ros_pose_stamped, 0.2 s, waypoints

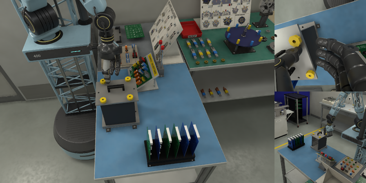R 329 328 230, 12 -5 -99, -94 32 -13, 36, tips 0 -60 176, 30 -2 168, 0 -1 170, -30 -2 169. Base. Camera 1102 378 928, -66 7 -75, 14 99 -4
pose: {position: {x: 0.3286, y: 0.3280, z: 0.2295}, orientation: {x: -0.582, y: 0.810, z: -0.054, w: 0.035}}
gripper: {position: 0.0359}
thumb: {thumb_x: 0.0000, thumb_y: -0.0604, thumb_z: 0.1763}
index: {index_x: 0.0303, index_y: -0.0016, index_z: 0.1685}
middle: {middle_x: 0.0000, middle_y: -0.0012, middle_z: 0.1698}
ring: {ring_x: -0.0303, ring_y: -0.0018, ring_z: 0.1692}
base: {forward: 0.0000, left: 0.0000, turn_left: 0.000}

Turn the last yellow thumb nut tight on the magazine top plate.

pose: {position: {x: 0.3395, y: 0.3047, z: 0.2303}, orientation: {x: -0.581, y: 0.811, z: -0.054, w: 0.037}}
gripper: {position: 0.0412}
thumb: {thumb_x: 0.0000, thumb_y: -0.0664, thumb_z: 0.1753}
index: {index_x: 0.0303, index_y: -0.0023, index_z: 0.1684}
middle: {middle_x: 0.0000, middle_y: -0.0013, middle_z: 0.1698}
ring: {ring_x: -0.0303, ring_y: -0.0019, ring_z: 0.1693}
base: {forward: 0.0000, left: 0.0000, turn_left: 0.001}
